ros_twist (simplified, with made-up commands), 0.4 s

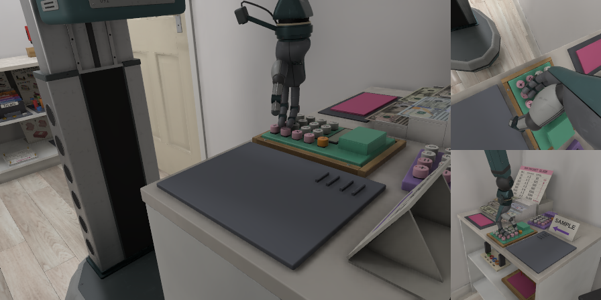R 499 118 845, 24 -55 -80, -31 73 -60, 54, tips 15 12 125, 21 80 125, 4 82 125. Camera 880 -347 1041, -70 59 -40, 67 74 -7

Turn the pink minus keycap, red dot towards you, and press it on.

twist: {linear: {x: -0.033, y: 0.004, z: 0.000}, angular: {x: 0.01, y: 0.00, z: -1.76}}
gripper: {position: 0.056}
thumb: {thumb_x: 0.000, thumb_y: 0.000, thumb_z: 0.000}
index: {index_x: 0.002, index_y: 0.002, index_z: 0.000}
middle: {middle_x: 0.000, middle_y: 0.000, middle_z: 0.003}
